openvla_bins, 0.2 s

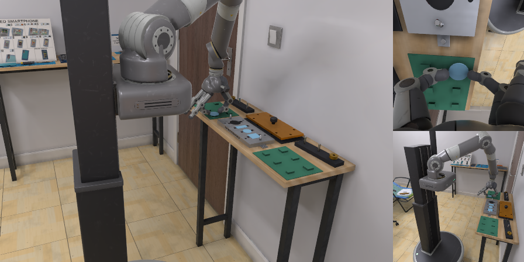R 78 -79 1579, -3 92 40, -91 14 -39, 38, tips 0 -32 158, 30 124 157, 0 29 160, -30 124 157. Base. Camera 1427, 3 -91 -40

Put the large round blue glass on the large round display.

128 128 128 128 128 128 38 128 127 127 128 124 132 128 127 127 128 124 131 128 128 128
